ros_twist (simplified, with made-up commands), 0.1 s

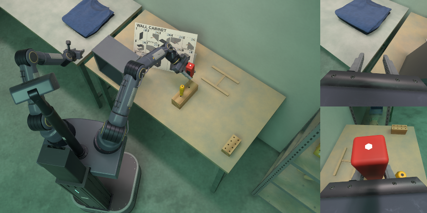R 543 -557 233, -26 -74 -62, -94 33 1, 42. L 665 213 164, 78 0 -63, 1 -100 0, 50. Base. Camera -528 -621 1924, 44 11 -89, 17 -98 -4

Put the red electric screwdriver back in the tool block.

right_twist: {linear: {x: -0.001, y: -0.006, z: -0.049}, angular: {x: 0.00, y: 0.00, z: 0.00}}
right_gripper: {position: 0.032}
left_twist: {linear: {x: 0.013, y: 0.006, z: 0.007}, angular: {x: -0.02, y: 0.04, z: 0.00}}
left_gripper: {position: 0.050}
cmd_vel: {linear: {x: 0.000, y: 0.000}, angular: {z: 0.00}}
